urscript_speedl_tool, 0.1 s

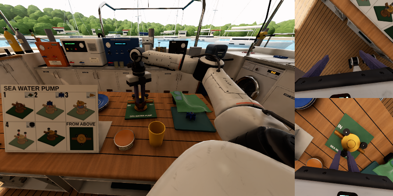R -43 337 495, 1 100 -1, 85 0 53, 25. L -468 286 0, 0 100 0, 69 0 72, 128. Base. Head -46 33. Camera 446, 0 54 84, 100 0 0

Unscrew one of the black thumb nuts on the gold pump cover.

speedl(in_tool([0.000, 0.000, 0.000, 0.00, 0.00, -0.02]), a=5) # right
rq_move(175) # right
speedl(in_tool([0.000, 0.000, 0.000, 0.00, 0.00, 0.00]), a=5) # left
rq_move(0) # left
set_base([0.000, 0.000, 0.00])
set_head([0.00, 0.00])
